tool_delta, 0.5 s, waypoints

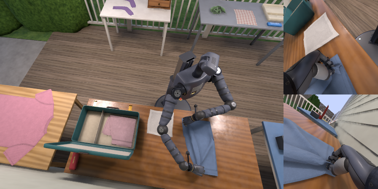R 497 1365 5, 39 92 -5, 89 -39 -24, 2, tips 16 36 124, 22 53 126, 4 53 126, -13 56 123, -29 55 110. L 449 1365 415, 27 96 -4, 96 -27 0, 1, tips 15 -40 123, 22 -55 126, 4 -56 125, -13 -54 122, -29 -56 110. Base. Camera 1392, 0 88 47, 100 0 0

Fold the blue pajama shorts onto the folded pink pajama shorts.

R499495498515498500540t498482500i499522499m501522499r501519498l502523499 L500494498513501500540t500520501i499480499m500480500r501479499l502479499
